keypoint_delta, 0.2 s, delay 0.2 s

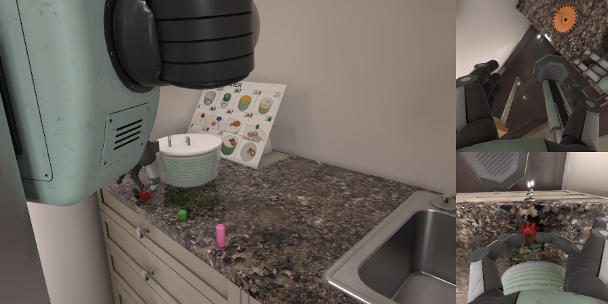R -243 371 816, -1 100 0, -72 -1 69, 16, tips 0 -20 128, 23 99 133, 0 13 129, -23 99 133. L -491 177 914, -2 100 0, 98 2 -20, 109, tips 0 64 145, 23 -63 147, 0 -62 147, -23 -63 147. Base. Camera 386, -1 31 95, 100 2 0

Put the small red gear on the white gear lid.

R499486500490500511511500491t500506498i500490507m500492497r500491507 L500500500504500499496500501t500500500i500500500m500499500r500499500 B500500500
